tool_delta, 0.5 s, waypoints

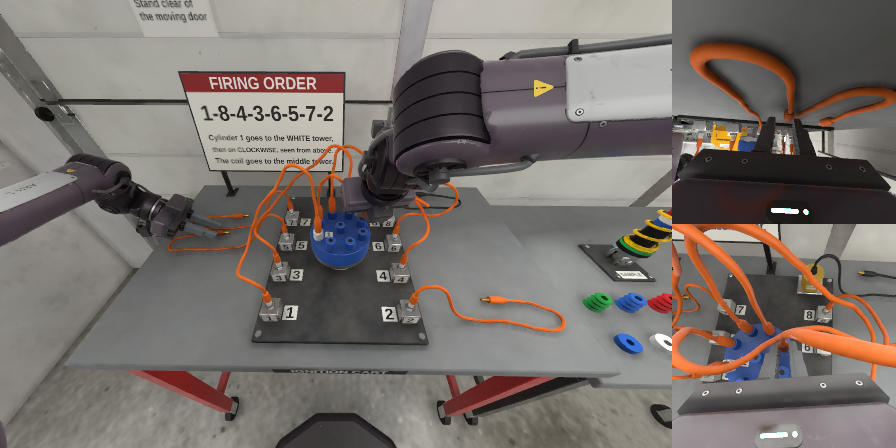R 58 295 357, -9 82 56, 99 0 16, 13. L -330 427 431, 83 56 4, -4 0 100, 24. Base. Head 0 43. Camera 442, 0 68 73, 100 0 0

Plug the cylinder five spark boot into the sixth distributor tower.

R496500506500498500488 L509489506500500500499 B500500500 E500500
